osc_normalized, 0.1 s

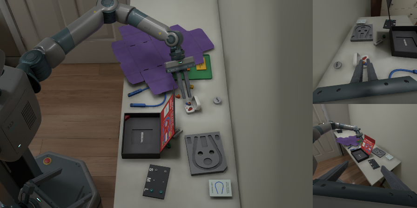R 476 -220 318, 27 81 -52, 93 -36 -8, 128. L 673 432 61, 42 -60 -68, -82 -57 0, 14. Base. Camera 964 -679 1531, -22 56 -80, 95 32 -4

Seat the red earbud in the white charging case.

[0.000, 0.000, 0.000, 0.000, 0.000, 0.000, -1.00, -0.024, 0.025, 0.004, 0.000, -0.001, -0.102, 0.48, 0.000, 0.000, 0.000]
